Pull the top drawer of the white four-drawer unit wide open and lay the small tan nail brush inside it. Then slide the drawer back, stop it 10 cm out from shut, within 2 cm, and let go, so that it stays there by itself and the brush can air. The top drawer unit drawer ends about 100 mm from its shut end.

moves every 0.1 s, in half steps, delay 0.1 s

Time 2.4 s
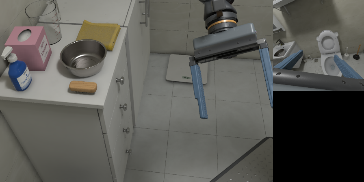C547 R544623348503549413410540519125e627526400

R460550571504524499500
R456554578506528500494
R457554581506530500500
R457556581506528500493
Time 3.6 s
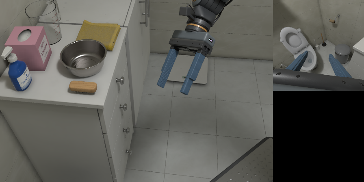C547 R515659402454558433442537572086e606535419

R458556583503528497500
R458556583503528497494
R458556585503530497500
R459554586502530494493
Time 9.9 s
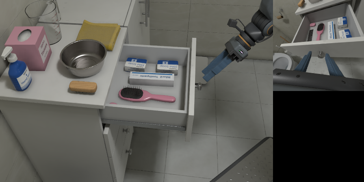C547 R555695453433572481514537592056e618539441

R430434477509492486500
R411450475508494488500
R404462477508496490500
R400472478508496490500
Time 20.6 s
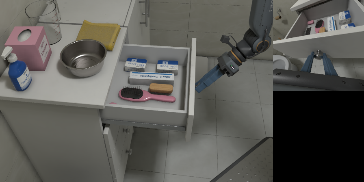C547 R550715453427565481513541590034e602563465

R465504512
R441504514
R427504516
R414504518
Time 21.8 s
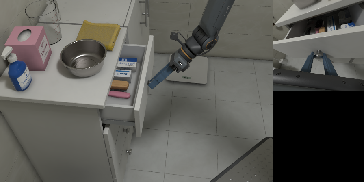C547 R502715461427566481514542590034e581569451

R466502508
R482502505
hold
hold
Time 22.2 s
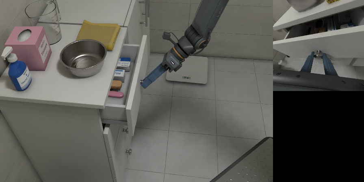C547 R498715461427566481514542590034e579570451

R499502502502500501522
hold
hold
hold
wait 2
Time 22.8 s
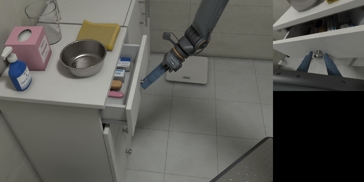C547 R498716462427566481514541590056e579570451

R502498501502500501508
R512490502
R526480504500500500515
R542468507
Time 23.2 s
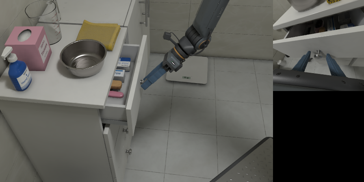C547 R500714462427566482514540590074e581568451

R551460510500500500514
R555458512
R551460510500500500507
R540470507
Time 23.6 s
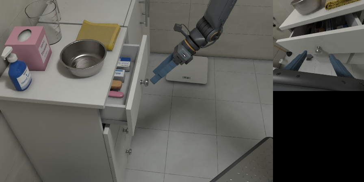C547 R511705464427566482514540590100e591559451

R526480504
R512490502
hold
hold
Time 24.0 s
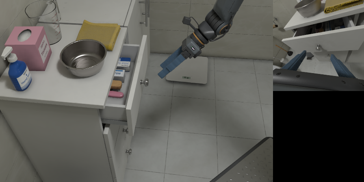C547 R516702465427566482514540590100e594556450

hold
hold
hold
hold
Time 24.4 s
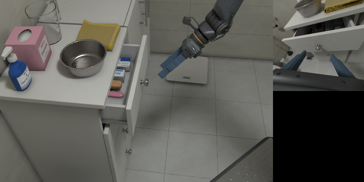C547 R516702465427566482514540590100e594556450

hold
hold
hold
hold
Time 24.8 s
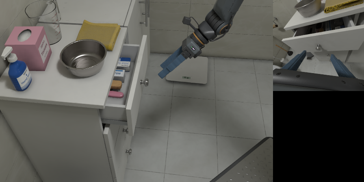C547 R516702465427566482514540590100e594556450

done
